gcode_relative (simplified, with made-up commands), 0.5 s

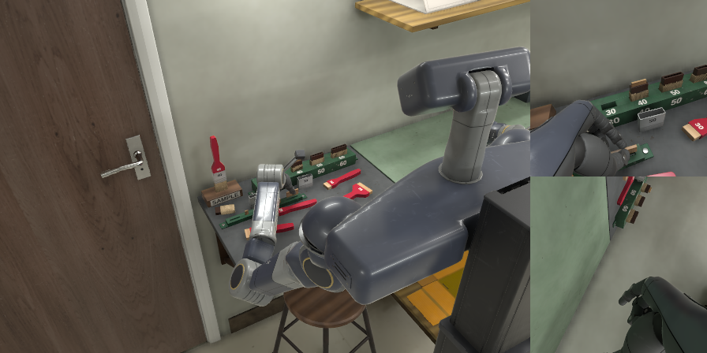R 487 -572 137, 78 -52 -35, 55 84 -1, 49, tips 15 3 124, 15 90 126, 6 44 74, -10 41 66, -21 39 60. L 618 29 48, 1 -50 -87, -100 -1 0, 0, tips 15 -38 124, 17 -52 125, 7 -44 71, -10 -40 63, -21 -40 57. Base. Camera -401 527 959, 74 -30 -60, -42 -90 -7

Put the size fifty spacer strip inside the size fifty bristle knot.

T1 G91 G1 X0.0 Y0.0 Z0.0 A0.0 B0.0 C0.0 S49.3
T2 G91 G1 X42.5 Y-64.9 Z62.8
T2 M100 (thumb) 0.1 2.8 1.6
T2 M100 (index) -0.2 -1.6 0.9
T2 M100 (middle) 0.0 -0.1 -3.9
T2 M100 (ring) 0.1 -0.9 -3.1
T2 M100 (little) -0.6 -0.4 -2.6
